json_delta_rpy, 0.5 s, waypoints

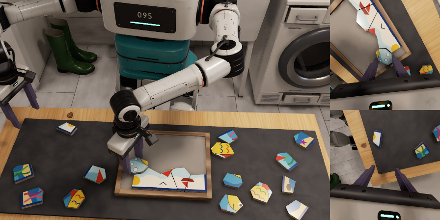R 461 -330 84, 0 0 -100, 97 -25 0, 77. L 548 46 50, 0 0 -100, 94 -35 0, 51. Base. Camera 1047 241 916, -63 -12 -76, -19 98 0

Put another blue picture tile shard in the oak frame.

{"right": {"position": {"x": -0.9, "y": -0.9, "z": 0.2}, "rotation": {"roll": -0.2, "pitch": 0.0, "yaw": -0.5}}, "left": {"position": {"x": 2.0, "y": 0.4, "z": -6.0}, "rotation": {"roll": 0.0, "pitch": -0.1, "yaw": 0.0}, "grip": 0.52}}
